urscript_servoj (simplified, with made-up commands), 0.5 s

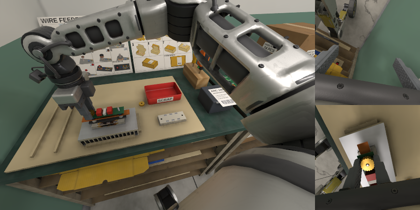R joints 109 7 -108 82 -69 78 2, 447 22 117, 0 0 -100, 93 -38 0, 25. L joints 132 -2 47 142 33 79 29, 19 375 246, 0 0 -100, 0 100 0, 110. Torso joints 282. Base. Head -30 45. Camera 109 -42 409, 61 -36 -70, -51 -86 0
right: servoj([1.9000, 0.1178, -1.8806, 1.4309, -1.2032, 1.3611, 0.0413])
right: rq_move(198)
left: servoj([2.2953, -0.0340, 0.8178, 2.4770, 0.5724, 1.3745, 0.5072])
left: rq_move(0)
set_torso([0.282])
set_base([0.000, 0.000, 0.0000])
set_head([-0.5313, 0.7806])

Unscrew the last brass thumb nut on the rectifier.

right: servoj([1.8721, 0.1306, -1.8357, 1.4330, -1.2385, 1.3956, -0.5574])
right: rq_move(175)
left: servoj([2.2952, -0.0352, 0.8153, 2.4749, 0.5699, 1.3773, 0.5081])
